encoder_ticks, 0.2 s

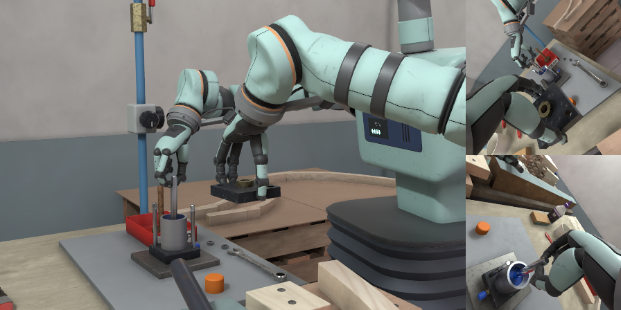R joints 77 45 -57 104 83 -77 56, 535 -24 150, 3 5 -100, 75 65 6, 1, tips 15 28 91, 16 47 92, 5 37 53. L joints 61 71 -35 108 130 -86 -2, 477 202 194, 0 0 -100, -28 96 0, 66, tips 12 1 105, 20 -77 105, 6 -78 105. Torso joints 222. Base. Camera 705 865 346, -30 -94 -15, -95 31 0
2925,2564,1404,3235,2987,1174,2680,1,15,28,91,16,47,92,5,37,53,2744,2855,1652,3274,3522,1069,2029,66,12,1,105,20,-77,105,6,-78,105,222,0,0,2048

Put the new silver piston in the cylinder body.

2902,2555,1398,3231,2957,1190,2673,0,19,51,75,21,25,73,5,37,53,2745,2856,1652,3274,3523,1068,2030,51,12,-11,106,20,-71,106,6,-72,105,222,0,0,2048
